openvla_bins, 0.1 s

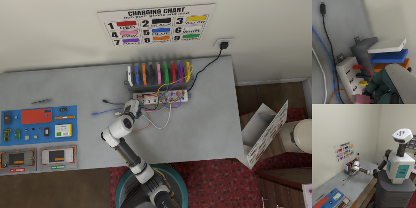R -77 37 1155, 52 17 83, -28 -89 35, 0, tips 12 50 102, 21 41 103, 7 46 62, -10 43 56, -22 42 51. Base. Camera 2091, -1 -17 -99

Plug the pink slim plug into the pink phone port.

122 133 135 121 121 123 0 128 128 128 128 128 128 128 128 128 128 128 128 128 128 128 128 128 128
